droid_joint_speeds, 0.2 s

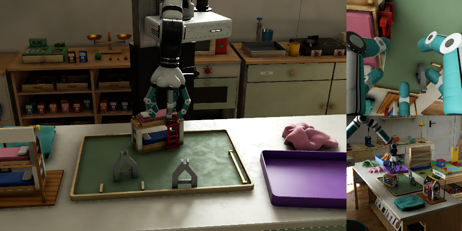R joints 26 37 103 -7 34 30, 555 -266 165, 7 -11 -99, 63 -76 13, 70, tips 0 -44 147, 41 -13 146, 25 35 147, -25 35 146, -41 -13 146. Torso joints 697. Base. Camera 1607 -716 703, -82 37 -43, 41 91 0

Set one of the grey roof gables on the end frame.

[0.21, -0.05, 0.16, 0.29, -0.80, -1.65, 0.54, 0.000, 0.000, 0.000, 0.000, 0.000, 0.000, 0.000, 0.000, 0.000, 0.000, 0.000, 0.000, 0.000, 0.000, 0.000, 0.000, 0.000, 0.000, 0.00]
